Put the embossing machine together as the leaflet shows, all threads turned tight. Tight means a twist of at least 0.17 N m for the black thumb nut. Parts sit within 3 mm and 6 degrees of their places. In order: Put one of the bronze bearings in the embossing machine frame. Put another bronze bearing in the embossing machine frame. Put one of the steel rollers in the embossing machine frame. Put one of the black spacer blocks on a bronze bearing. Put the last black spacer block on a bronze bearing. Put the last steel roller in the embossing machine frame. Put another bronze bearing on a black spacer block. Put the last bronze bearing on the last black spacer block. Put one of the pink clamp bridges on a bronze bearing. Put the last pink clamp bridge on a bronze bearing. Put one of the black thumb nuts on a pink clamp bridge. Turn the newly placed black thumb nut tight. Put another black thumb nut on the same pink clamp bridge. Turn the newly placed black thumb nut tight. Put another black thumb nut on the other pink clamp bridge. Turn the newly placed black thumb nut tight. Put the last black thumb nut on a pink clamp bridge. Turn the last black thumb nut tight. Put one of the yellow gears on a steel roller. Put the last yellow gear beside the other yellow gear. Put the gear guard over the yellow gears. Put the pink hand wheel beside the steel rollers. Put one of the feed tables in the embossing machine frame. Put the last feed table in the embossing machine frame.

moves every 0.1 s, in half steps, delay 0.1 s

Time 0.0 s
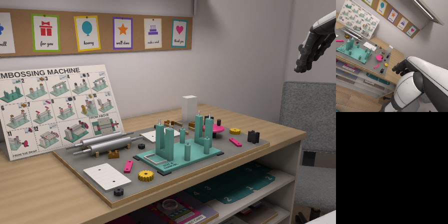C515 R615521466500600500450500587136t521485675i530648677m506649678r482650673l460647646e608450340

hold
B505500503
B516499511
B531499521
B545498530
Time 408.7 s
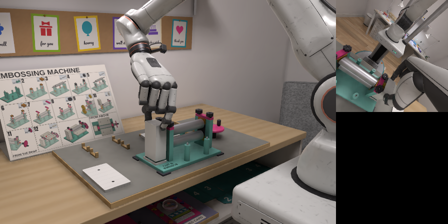C515 R497560462491600495563502422032t521529677i521601678m509564589r485561579l469560572e552454429

R503504497500498500500
R503508497
R503510500
R503510500
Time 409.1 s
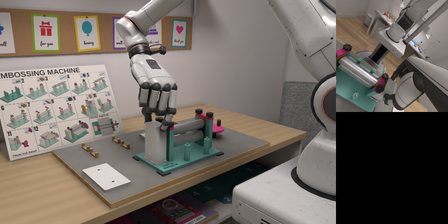C515 R497561462492600495564502423032t521529677i521601677m509564589r485561579l469560572e552454429

R504496499t501515498i502490499
hold
hold
Ri501487498
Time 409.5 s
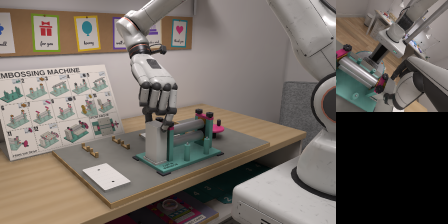C515 R497561462492600495564502423032t521530677i522602678m509564589r485561579l469560572e552454429

R501500499
hold
R503498500
R503492500
R503490500
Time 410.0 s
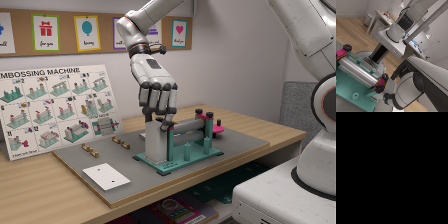C515 R497560462492600495564502423032t521530677i522602678m509564589r485561579l469560572e552454429

hold
hold
hold
R501500499499500501500
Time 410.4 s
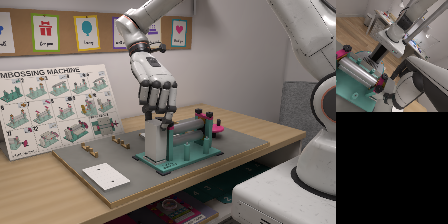C515 R497559462492600495564502423031t521530677i522602678m509564589r485561579l469560572e552454429

R501506499497502506500
R501508499497502508500
R504508499
R506510500
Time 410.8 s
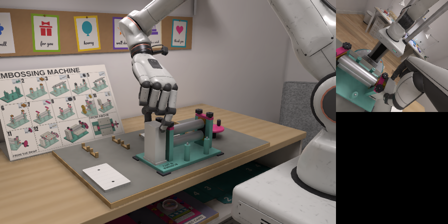C515 R496561462488599494563503422031t521530677i521602678m509564589r485561579l469560572e553454429

R503498500
hold
hold
hold
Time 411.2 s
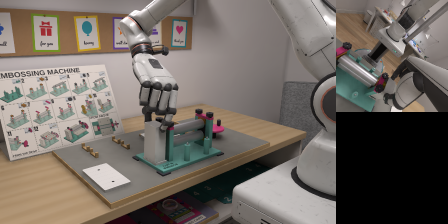C515 R496561462488599494563503422032t521530677i521602678m509564589r485561579l469560572e553454429

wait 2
R504494499
R504490499
R503492500
hold
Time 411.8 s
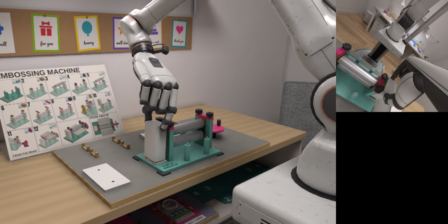C515 R497560462488599494563503422032t521530677i521602678m509564589r485561579l469560572e554453429

hold
hold
R504498499501502501500
R504502499501502504500
R504506499
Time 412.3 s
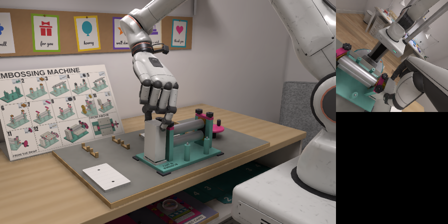C515 R497560462487599494562503422032t521530677i521602678m509564589r485561579l469560572e554453428

R506508500
R506508500
R501498499
R501496499
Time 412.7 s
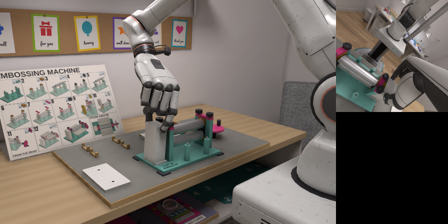C515 R497561462486599494562504422032t521530677i521602678m509564589r485561579l469560572e555453428

hold
hold
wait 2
R504494499
R504490499
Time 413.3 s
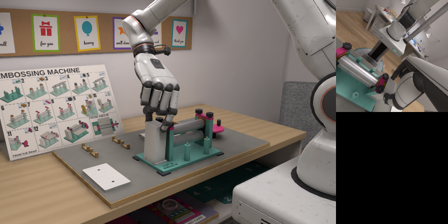C515 R497561462486599494562504422032t521530677i521602678m509564589r485561579l469560572e555453428

hold
hold
hold
hold
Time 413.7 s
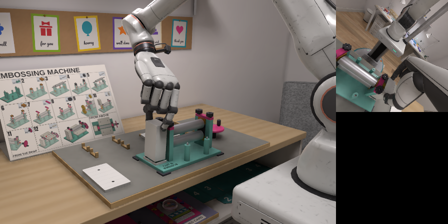C515 R497560462486599494562504422032t521530677i521602678m509564589r485561579l469560572e555452428

R501498499
R500502497499500501500
R499506499
R501508499
R501506499
